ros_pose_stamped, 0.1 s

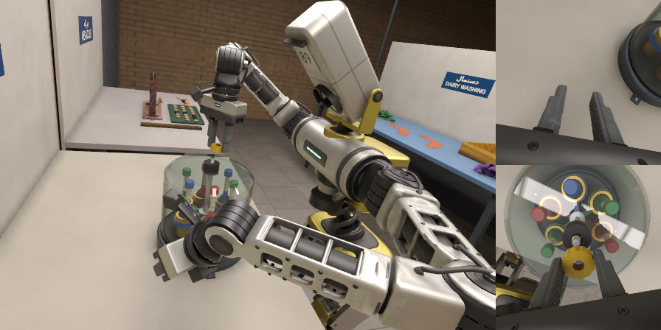R 343 -84 301, 0 0 -100, 61 -80 0, 37. L 475 202 172, 32 -56 -77, -87 -50 0, 30. Base. Camera 525 645 571, -32 -86 -39, -95 28 16
right_pose: {position: {x: 0.3434, y: -0.0839, z: 0.3005}, orientation: {x: -0.948, y: -0.319, z: -0.001, w: 0.001}}
right_gripper: {position: 0.0366}
left_pose: {position: {x: 0.4747, y: 0.2015, z: 0.1716}, orientation: {x: 0.813, y: -0.472, z: 0.296, w: 0.172}}
left_gripper: {position: 0.0298}
base: {forward: 0.0000, left: 0.0000, turn_left: 0.000}

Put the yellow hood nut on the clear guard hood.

right_pose: {position: {x: 0.3450, y: -0.0835, z: 0.3006}, orientation: {x: -0.948, y: -0.320, z: -0.001, w: 0.002}}
right_gripper: {position: 0.0000}
left_pose: {position: {x: 0.4747, y: 0.2016, z: 0.1716}, orientation: {x: 0.812, y: -0.472, z: 0.296, w: 0.172}}
